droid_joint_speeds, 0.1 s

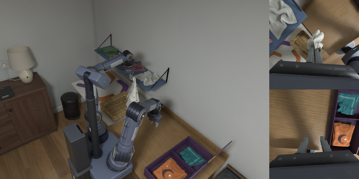R joints -53 23 -34 105 -11 56 14, 427 -102 322, 13 0 -99, 18 -98 3, 40. L joints 1 12 12 67 -24 92 -39, 481 287 521, 20 0 -98, -68 -71 -14, 2. Torso joints 585. Base. Camera -381 -840 1445, 50 63 -60, 80 -60 4

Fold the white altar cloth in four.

[0.00, 0.00, 0.00, 0.00, 0.00, 0.00, 0.00, 0.64, 0.00, 0.00, 0.00, 0.00, 0.00, 0.00, 0.00, 0.98, 0.000, 0.000, 0.000, 0.00]
